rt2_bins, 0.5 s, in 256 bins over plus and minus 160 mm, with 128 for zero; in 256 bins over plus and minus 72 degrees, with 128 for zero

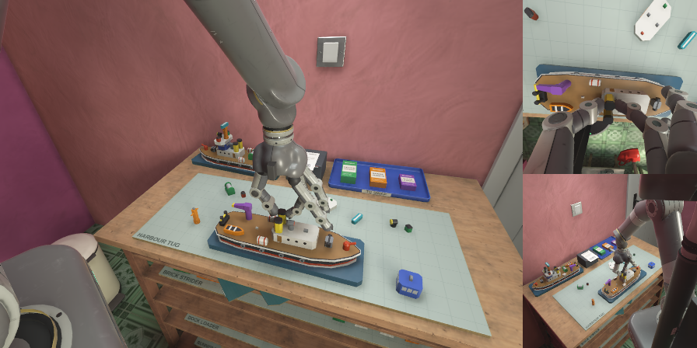R 532 55 113, 1 -3 -100, 49 -87 3, 15, tips 0 -20 175, 30 95 176, 0 17 178, -30 105 172. Base. Camera 191 -269 505, 56 64 -53, 73 -68 -5

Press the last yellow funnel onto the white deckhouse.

0 128 128 128 128 128 128 205 128 122 128 128 144 119 128 135 128 128 136 122 128 128 128
